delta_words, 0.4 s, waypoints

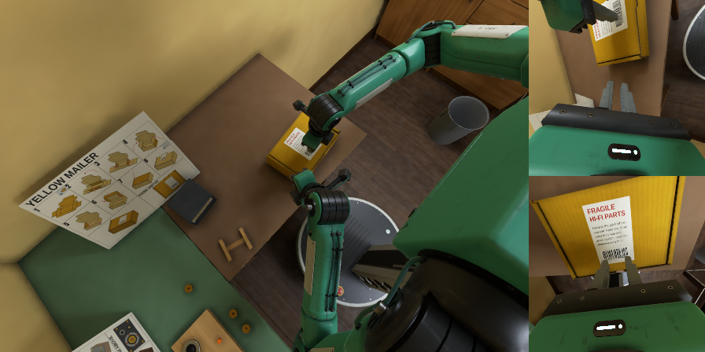R 126 781 350, 1 100 0, 60 -1 80, 30. L 54 713 202, -27 82 51, 38 58 -72, 14. Base. Camera 1694, -5 95 30, 100 6 0

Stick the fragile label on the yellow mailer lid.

R right 6 up 17 away 5 tipaway 0 open 40 L right 0 open 40 B500500500
